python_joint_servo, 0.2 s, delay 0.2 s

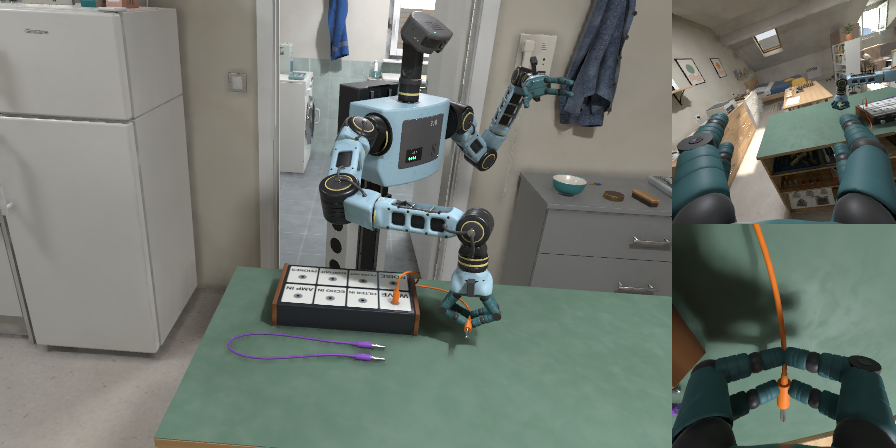R joints 62 55 -60 82 69 -87 -7, 555 -368 909, 13 -4 -99, 87 49 10, 0, tips 19 -5 107, 19 6 107, -19 11 108, -19 -11 108. L joints -5 46 75 129 125 -85 59, 312 347 1292, 72 -69 -7, -68 -67 -29, 112, tips 19 66 131, 19 -66 131, -19 -66 131, -19 66 131. Torso joints 700. Base. Camera 976 -1209 1534, -64 65 -41, 70 72 5
right.servo_j([1.079, 0.965, -1.048, 1.426, 1.202, -1.523, -0.128])
right.gripper.move(0.000)
right.move_thumb(0.019, -0.005, 0.107)
right.move_index(0.019, 0.006, 0.107)
right.move_middle(-0.019, 0.011, 0.108)
right.move_ring(-0.019, -0.011, 0.108)
left.servo_j([-0.083, 0.810, 1.316, 2.255, 2.176, -1.480, 1.033])
left.gripper.move(0.112)
left.move_thumb(0.019, 0.066, 0.131)
left.move_index(0.019, -0.066, 0.131)
left.move_middle(-0.019, -0.066, 0.131)
left.move_ring(-0.019, 0.066, 0.131)
torso.move(0.700)
base.move(0.000, 0.000, 0.000)

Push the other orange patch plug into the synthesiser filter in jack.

right.servo_j([1.090, 1.147, -0.974, 1.766, 1.109, -1.465, 0.125])
right.move_thumb(0.019, 0.006, 0.098)
right.move_index(0.019, -0.010, 0.092)
right.move_middle(-0.019, -0.007, 0.093)
right.move_ring(-0.019, 0.006, 0.093)
left.servo_j([-0.084, 0.810, 1.314, 2.255, 2.174, -1.479, 1.032])
